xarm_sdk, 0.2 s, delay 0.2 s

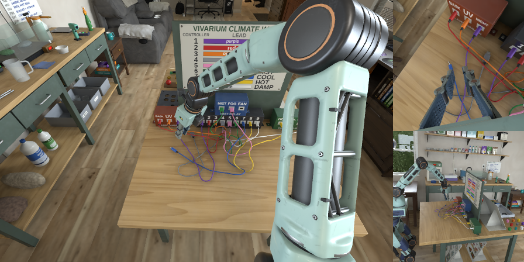R 560 223 112, 24 28 -93, 77 -64 0, 22. Base. Camera 2 138 669, 72 3 -70, 4 -100 0
arm.set_servo_cartesian([559.7, 223.2, 112.3, 180.0, -21.8, 50.1])
arm.set_gripper_position(136)
base.move(0.0, 0.0, 0.0)

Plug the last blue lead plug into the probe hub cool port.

arm.set_servo_cartesian([544.4, 253.1, 88.3, 180.3, -21.7, 54.2])
